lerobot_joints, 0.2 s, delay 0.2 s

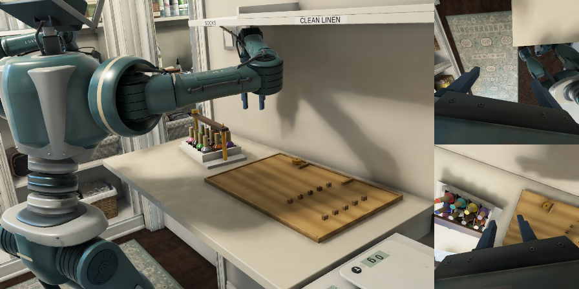R joints 93 44 -79 83 -90 103 31, 527 -265 179, 0 0 -100, 13 -99 0, 44. L joints 147 74 -121 133 -63 98 -162, 290 282 231, 0 0 -100, -64 -77 0, 110. Torso joints 403. Base. Camera -594 -876 483, 78 53 -32, 54 -84 -8
{"right_j1.pos": 92.5, "right_j2.pos": 44.3, "right_j3.pos": -79.4, "right_j4.pos": 82.5, "right_j5.pos": -89.7, "right_j6.pos": 102.5, "right_j7.pos": 31.1, "right_grip.pos": 40, "left_j1.pos": 146.6, "left_j2.pos": 73.7, "left_j3.pos": -120.5, "left_j4.pos": 133.4, "left_j5.pos": -62.9, "left_j6.pos": 97.9, "left_j7.pos": -162.0, "left_grip.pos": 100, "t1.pos": 402.6, "forward.pos": 0.0, "left.pos": 0.0, "turn_left.pos": 0.0}

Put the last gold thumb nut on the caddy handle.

{"right_j1.pos": 90.5, "right_j2.pos": 50.4, "right_j3.pos": -79.7, "right_j4.pos": 83.1, "right_j5.pos": -91.0, "right_j6.pos": 101.1, "right_j7.pos": 7.1, "right_grip.pos": 40, "left_j1.pos": 146.6, "left_j2.pos": 73.6, "left_j3.pos": -120.5, "left_j4.pos": 133.4, "left_j5.pos": -62.9, "left_j6.pos": 97.9, "left_j7.pos": -162.0, "left_grip.pos": 100, "t1.pos": 402.6, "forward.pos": 0.0, "left.pos": 0.0, "turn_left.pos": 0.0}
